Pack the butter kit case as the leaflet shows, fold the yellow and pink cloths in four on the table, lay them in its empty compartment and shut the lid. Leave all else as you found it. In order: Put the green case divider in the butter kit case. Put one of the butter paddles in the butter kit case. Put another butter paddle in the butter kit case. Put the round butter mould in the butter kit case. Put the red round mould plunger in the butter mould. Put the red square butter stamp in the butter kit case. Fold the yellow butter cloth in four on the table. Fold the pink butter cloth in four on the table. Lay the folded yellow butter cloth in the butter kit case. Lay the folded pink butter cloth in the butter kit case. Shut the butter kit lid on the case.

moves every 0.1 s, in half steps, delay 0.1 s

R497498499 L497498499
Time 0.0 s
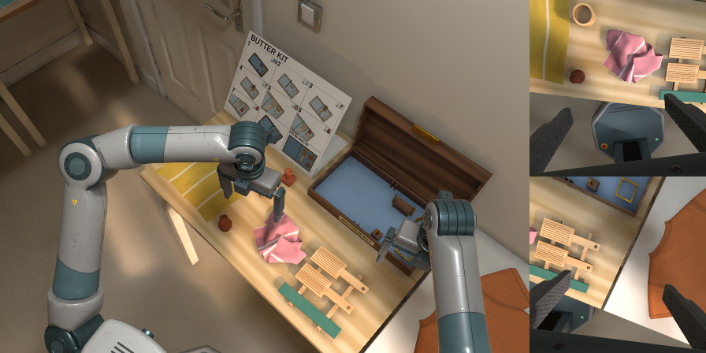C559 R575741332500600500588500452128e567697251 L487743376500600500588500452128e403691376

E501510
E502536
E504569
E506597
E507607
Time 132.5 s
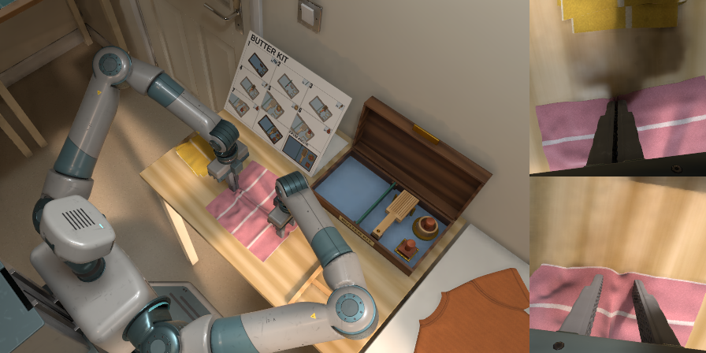C559 R509810391496600503434500425042e541738310 L468810428504600497566500575002e394713465

hold
R497504500500500500497
hold
R499504499500500500497
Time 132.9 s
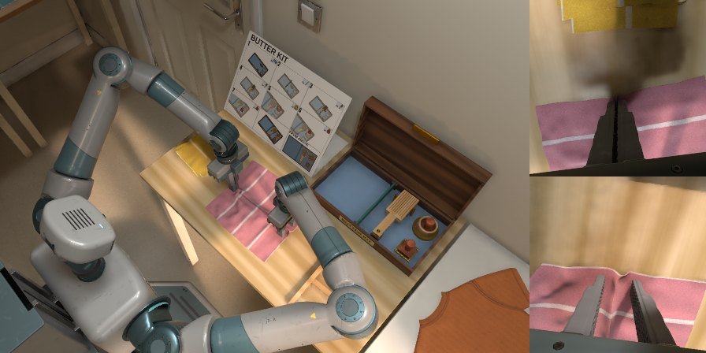C559 R509810391496600503434500425036e541738310 L468810428504600497566500575002e394713465

hold
R499504499500500500497
hold
R499504501500500500497
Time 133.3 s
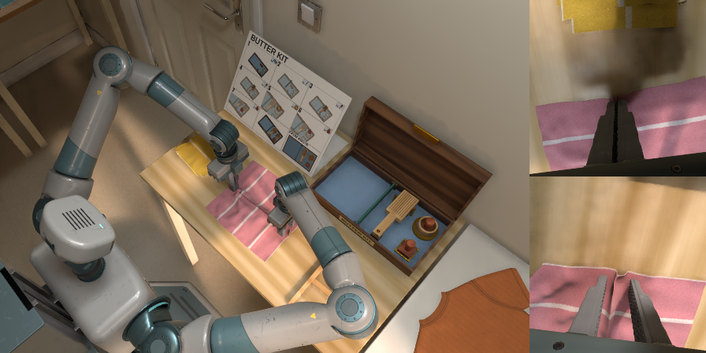C559 R509810391496600503434500425031e541738310 L468810428504600497566500575002e394713465

hold
R499504501501500501497
hold
R499504499501500501497
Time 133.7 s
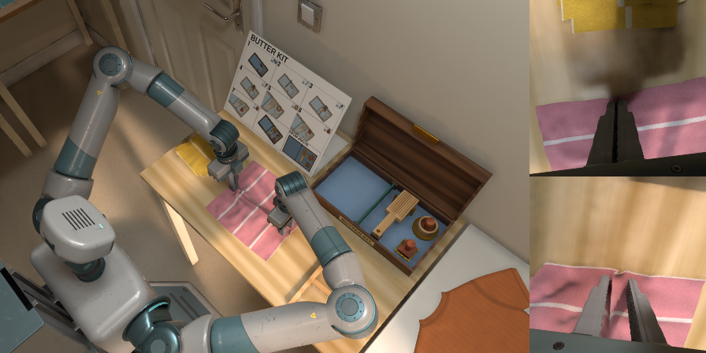C559 R509810391496600503434500425025e541739309 L468810428504600497566500575002e394713465

R499504499500500500500
R499504499500500500497
hold
R499504499500500500497
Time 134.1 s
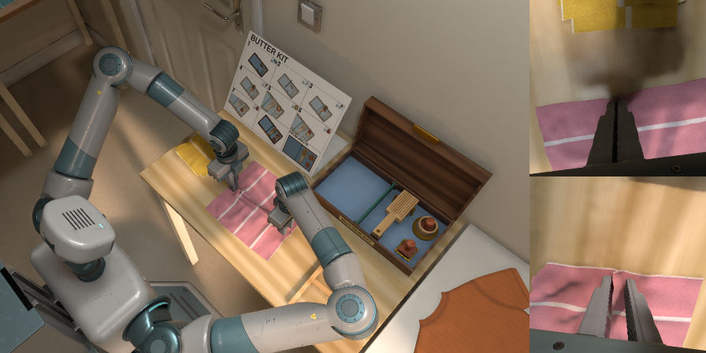C559 R509810391496600504434500425020e541739309 L468810428504600497566500575002e394713465

hold
R499504499500500500497
hold
R499504499500500500497
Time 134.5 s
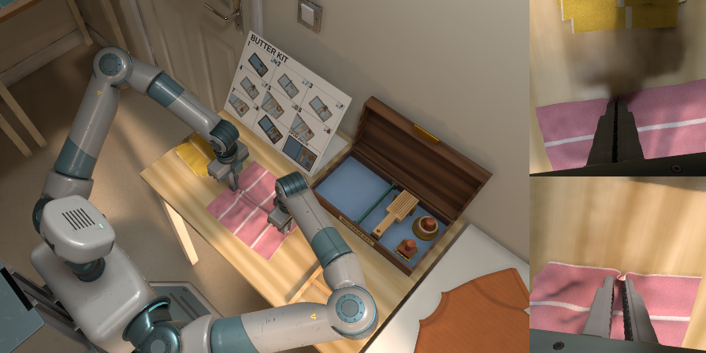C559 R509810391496600504434500425014e541739309 L468810428504600497566500575002e394713465

hold
R497504500500500500497
hold
R499504501500500500497
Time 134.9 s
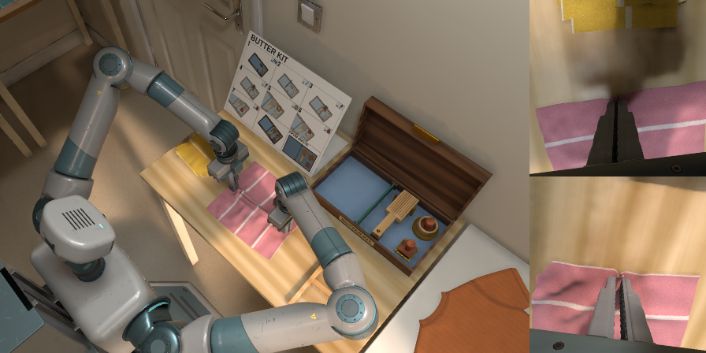C559 R509810391496600504434500425007e541739309 L468810428504600497566500575002e394713465

hold
hold
R499504499
hold
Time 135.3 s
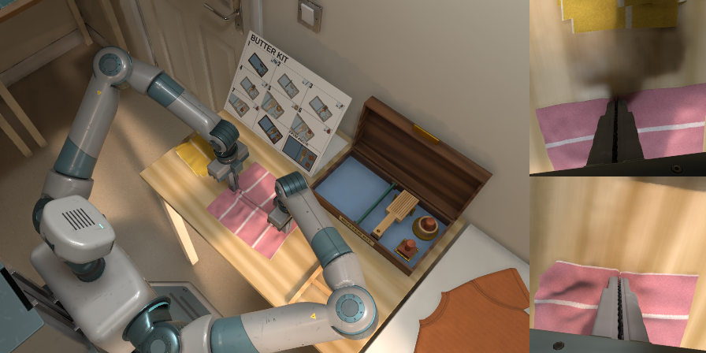C559 R509810391496600504434500425002e541739309 L468810428504600497566500575002e394713465

hold
hold
R499500499 L497502500
R499484499 L497484500
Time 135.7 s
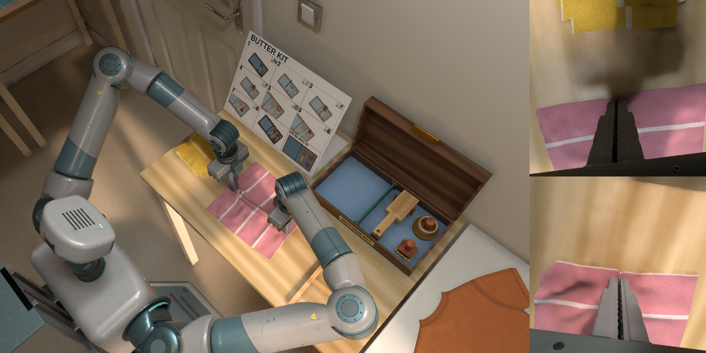C559 R509810391496600504434500425002e541739309 L468810428504600497566500575002e394713465

R499460499 L497460500
R499426499 L497426497
R493400496500502500500 L494398494e472458483
R483388486 L483386486501502499500e464450479
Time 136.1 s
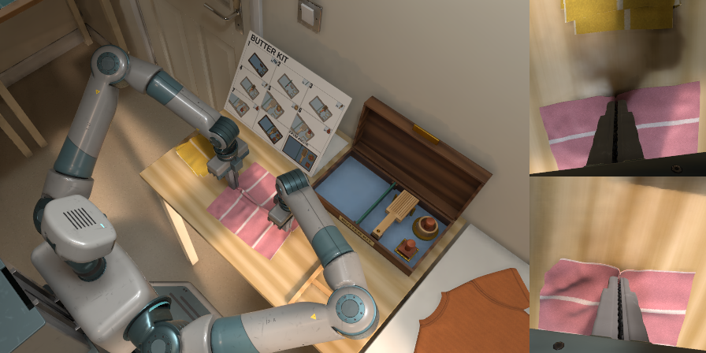C559 R509803391496600504434500425002e540735308 L468803428503600496567500575002e391709464

R470390471 L470388473e460448478
R453402454500504500500 L453402459500504500500e457452481
R440416438 L442416448500506500500e457456481
R433428431499506499500 L437428444e457460481
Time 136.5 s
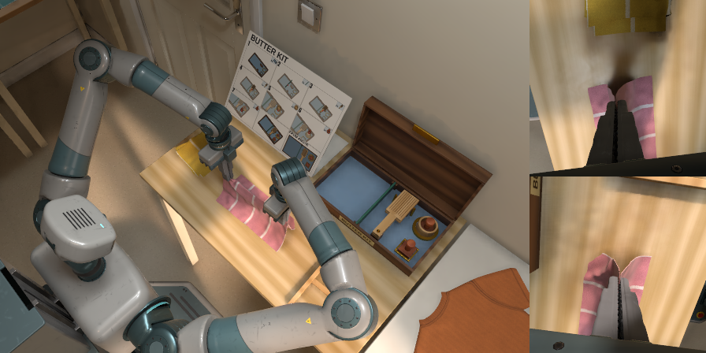C559 R504785386496600504433500426002e536726304 L463785423504600497568500574002e383700460

R433434431497506500500 L439436442499506501500e460464480
R443446441 L449448452499504501500
R456460456499504501500 L459462465499504501500
R473478473 L476478479
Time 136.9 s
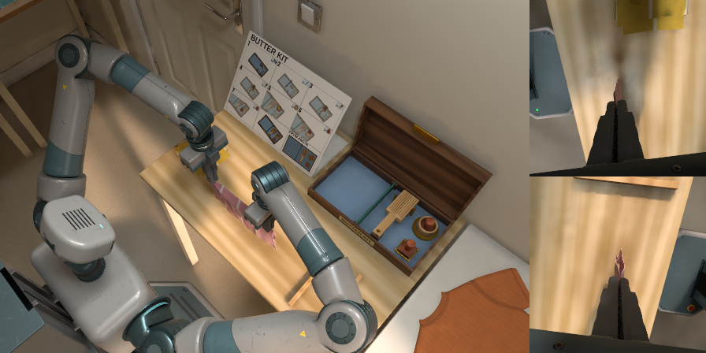C559 R494775375497600504430501428002e534720298 L454775414504600497570500572002e377694457

hold
hold
hold
R499498499
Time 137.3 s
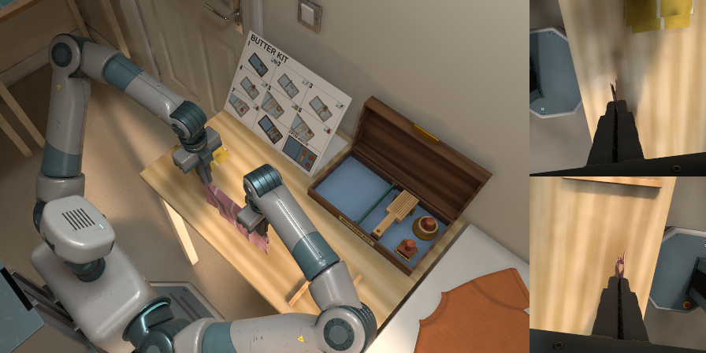C559 R492773373496600504430500429002e533719297 L452773412504600496570500571002e376694456

R501508501e501502501 L501510504
R510528510e506510506 L509528511
R523548522 L520548522
R534562537 L534562537
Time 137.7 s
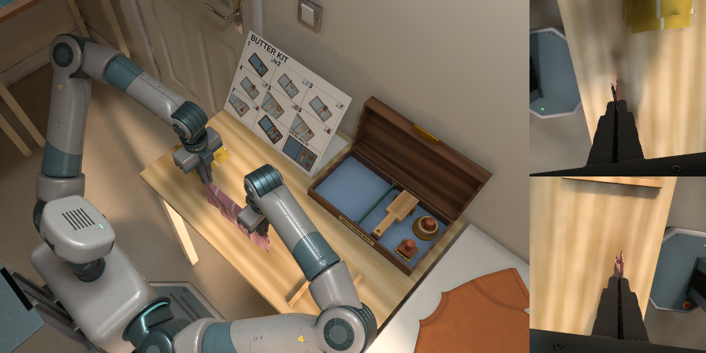C559 R493776374496600504430500429002e534720297 L453776413504600496570500571002e378696458

R544564546 L544566546
R550562552 L551562553
R553560555 L553560555e543542519
R553562552 L551562553
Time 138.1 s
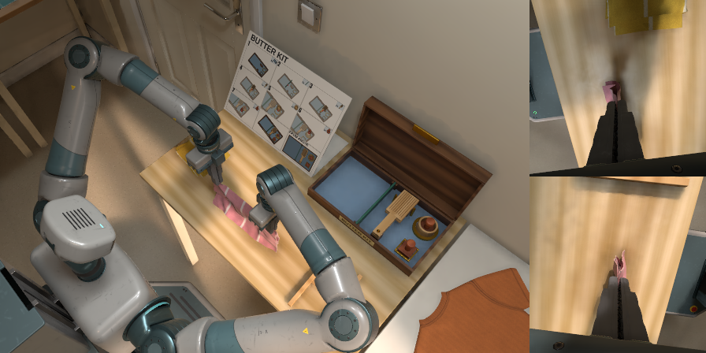C559 R500786382496600503430499429002e537727303 L460786421503600496570501571002e385703462

R551566551 L550566552
R551568551e512538534 L548568551
R550566552e509536537 L550568552
R553562555e507534541 L553564555
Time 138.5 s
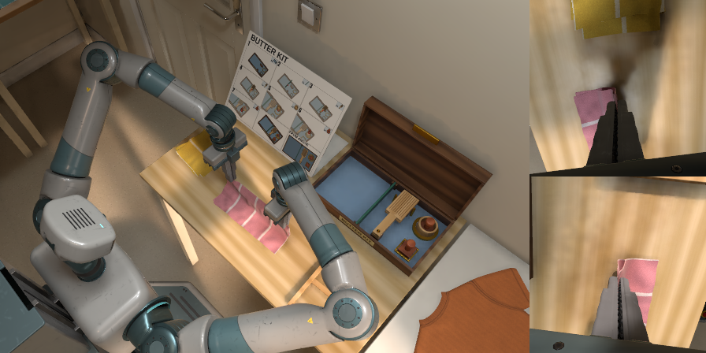C559 R509798390496600503430499429002e539733309 L469798430503600496570501571002e391711465

R548554551e506532540 L550554552
R546544545 L544544546
R533532532 L531530534
L516516518
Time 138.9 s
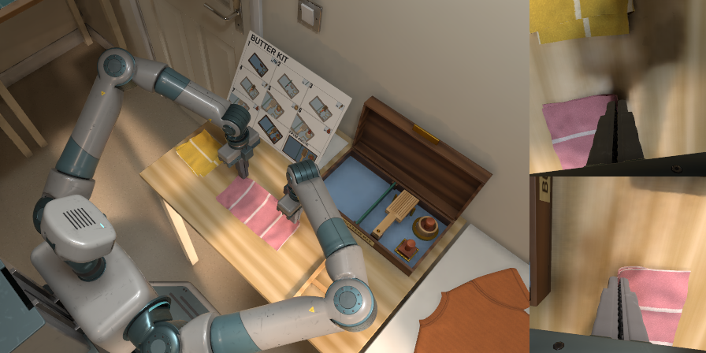C559 R517807399496600503430499429002e540738315 L478807438503600496570501571002e397718466

hold
L500500500
hold
hold
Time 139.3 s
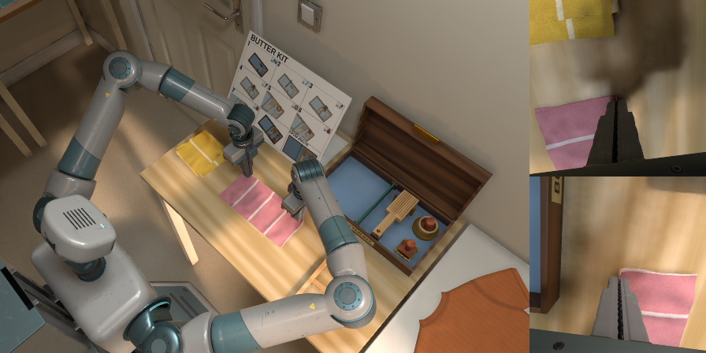C559 R519808400496600504430500429002e540739315 L479808440504600496570500571002e398719467

hold
hold
R499498499500500500534 L497498500500500500534
hold
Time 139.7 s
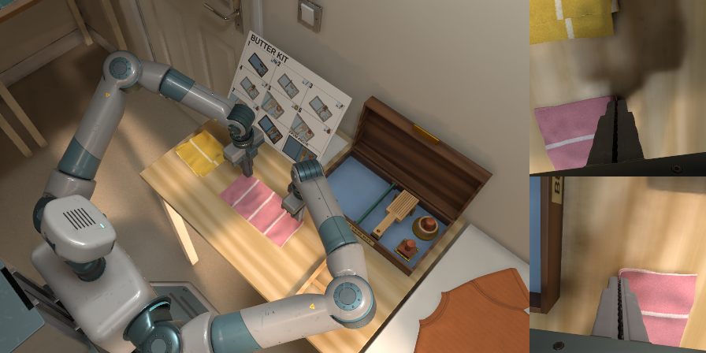C559 R519808400496600504430500429002e540739315 L479808440504600496570500571005e398719467

hold
hold
R506496508 L506498506
R520494522 L521496521
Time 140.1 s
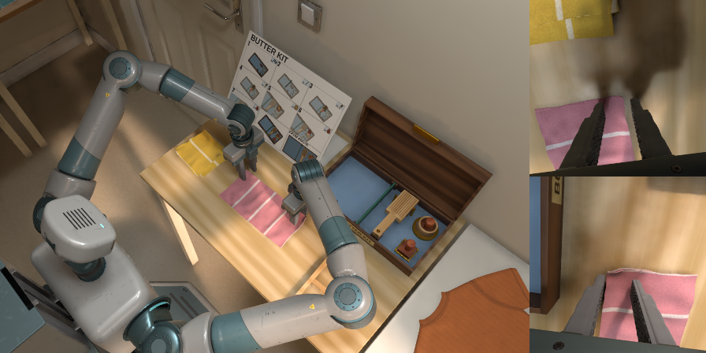C559 R519808400496600504430500429036e540739315 L479808440504600496570500571036e398719467

R529472531 L530474529
R526436528500502500500 L531436531500502500500e511488486
R494410506501518499500 L524408515500518497500
R446404469503542500500 L518402498499540496500
